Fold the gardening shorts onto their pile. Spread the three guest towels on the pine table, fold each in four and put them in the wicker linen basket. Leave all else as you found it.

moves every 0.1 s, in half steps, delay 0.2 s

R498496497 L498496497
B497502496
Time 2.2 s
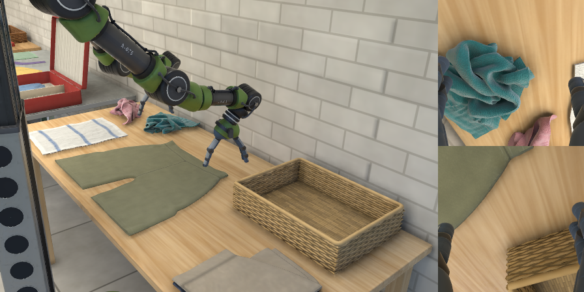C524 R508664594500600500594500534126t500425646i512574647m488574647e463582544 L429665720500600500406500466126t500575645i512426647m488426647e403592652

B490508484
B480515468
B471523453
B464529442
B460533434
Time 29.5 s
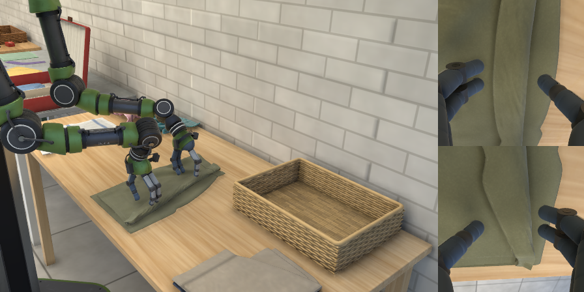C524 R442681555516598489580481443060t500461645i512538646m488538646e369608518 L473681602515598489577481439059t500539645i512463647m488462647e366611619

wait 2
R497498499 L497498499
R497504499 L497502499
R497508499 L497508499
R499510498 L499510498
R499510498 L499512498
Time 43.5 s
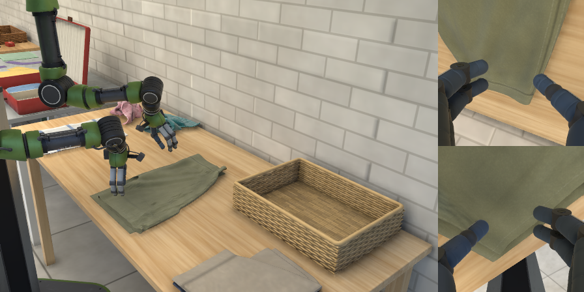C524 R421676564499600500499500400049t500466645i512532646m488532646e344611508 L453663620536593498438526574050t500534645i512467647m488467647e358611619

R499496498
hold
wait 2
L497496499502506499500
R500498500500502500500 L497492499503514498500
R500498500500504500500 L494490499503522498500
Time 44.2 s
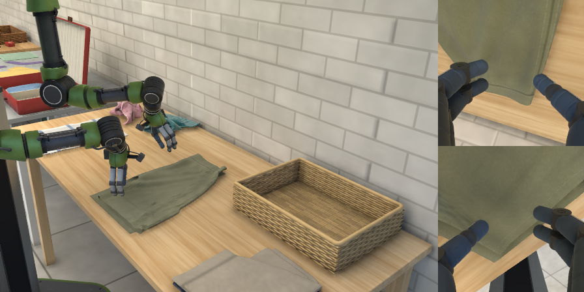C524 R421676563499600500498500400049t500466645i512532646m488532646e344611508 L452663620534594498439523576050t500534645i512467647m488467647e359611619

R500498500500506500500 L493486497505526497500
R499496498500506500500 L493484497506530498500
R499496498500508500500 L492482496506532498500
R501496497501508497500 L492482496507536500500
R502498499501510497500 L492482496507538500500
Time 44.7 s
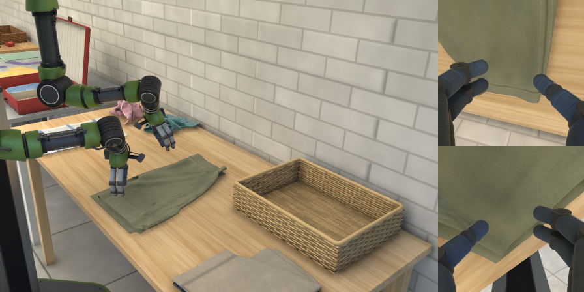C524 R421676563499600500494500400049t500466645i512532646m488532646e344611508 L452661620535594495453522586050t500534645i512467647m488467647e355611620

R500498500500508500500 L492482496507540503500
R500498500500508500500 L492482496507540503500
R499498498500510500500 L491482497506542501500
R501496497499510498500 L493482497506542501500
R499496498500510500500 L493480497504542499500
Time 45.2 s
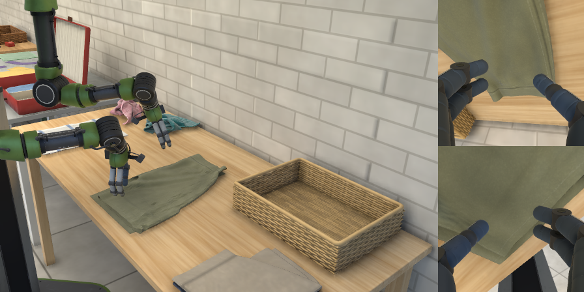C524 R422676563499600500489500401049t500466645i512532646m488532646e343611507 L450658619532594491476517596050t500534645i512467647m488467647e352611620

R500496500500508500500 L492482496504542499500
R500498500500508500500 L492482496504542499500
R502498499499510498500 L492482496503542498500
R501498497499510498500 L493480497503542498500
R501498497499510498500 L492482498503544498500
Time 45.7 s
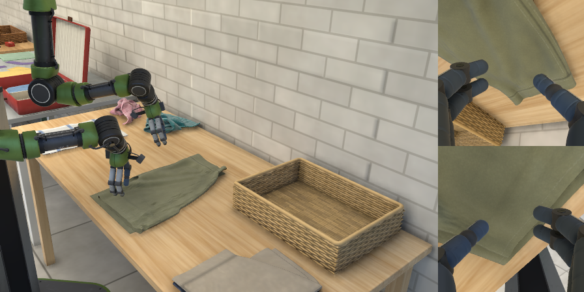C524 R422676563500600500482500402049t500466645i512532646m488532646e342611507 L449655618527595485507514599050t500534645i512467647m488467647e348611621

R499498498500508500500 L492482496502544496500
R500496500500508500500 L492482496502544496500
R500496500500510500500 L492480496502542496500
R502496499502510499500 L493482497501542494500
R501498497502510499500 L492482496501542494500
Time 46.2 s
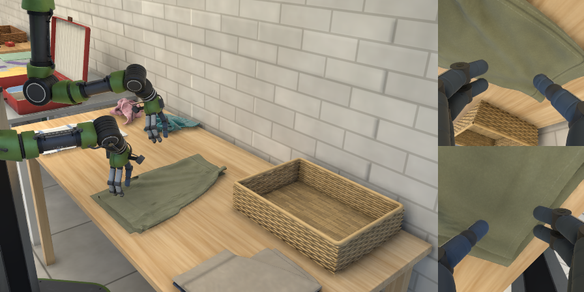C524 R423676563500600500475500403049t500466645i512532646m488532646e342611507 L448652617523595478541511591050t500534645i512467647m488467647e343610621

R501498497500508500500 L492482496501540494500
R501498497500508500500 L492482496503538493500
R502496499499508498500 L492482496502536492500
R502496499499508498500 L493482497502534492500
R500496500500508500500 L493484497500530493500
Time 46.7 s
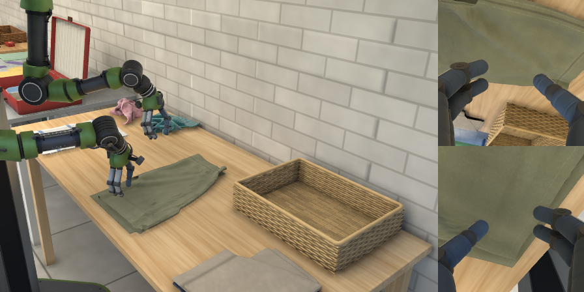C524 R423676563500600500468500405049t500466645i512532646m488532646e341611506 L446648616519594473566508575050t500534645i512467647m488467647e339609620

L493486497501526494500
R500498500500504500500 L493490497501520494500
L496492498501512497500
hold
hold
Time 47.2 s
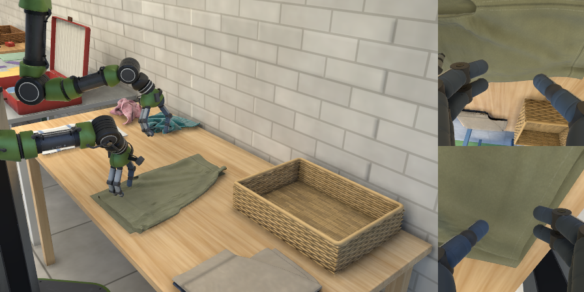C524 R423676562500600500464500407049t500466645i512532646m488532646e341611506 L445646615518594470580504560050t500534645i512467647m488467647e337609619

R497496499
hold
hold
R513498501502504499500t500495500i500506500m500506500 L496502498503500501500t500505500i500495500m500495500
R531498504502510499500 L493506497504500502500
R553496508502516499500 L489514495508500504500
